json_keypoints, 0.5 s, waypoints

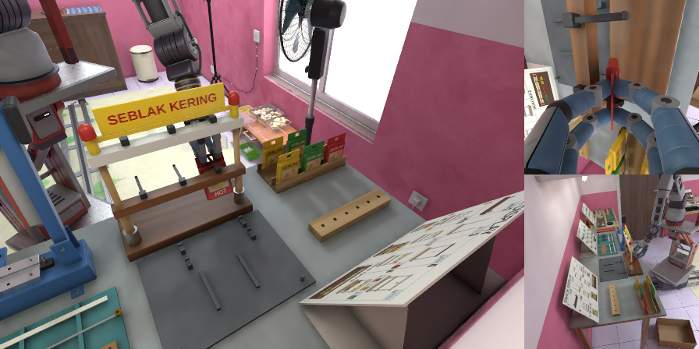R 755 32 162, 42 -29 -86, -72 46 -51, 0, tips 18 -5 147, 18 8 147, -18 7 146, -18 -6 146. Base. Camera 1113 -426 572, -32 70 -64, 90 43 1
{"arm": {"points": [704.8, 66.7, 265.6, 762.6, 27.4, 167.5, 748.1, 36.7, 157.3], "thumb": [18.2, -5.3, 147.1], "index": [18.4, 7.9, 146.7], "middle": [-18.4, 7.1, 146.0], "ring": [-18.4, -6.5, 145.8]}, "base": [0.0, 0.0, 0.000]}

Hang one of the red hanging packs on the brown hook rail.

{"arm": {"points": [705.3, 67.1, 263.5, 763.8, 26.7, 166.3, 749.3, 35.9, 155.8], "thumb": [18.2, 5.0, 142.3], "index": [18.4, -6.9, 140.0], "middle": [-18.4, -4.5, 140.4], "ring": [-18.4, 4.7, 140.7]}}
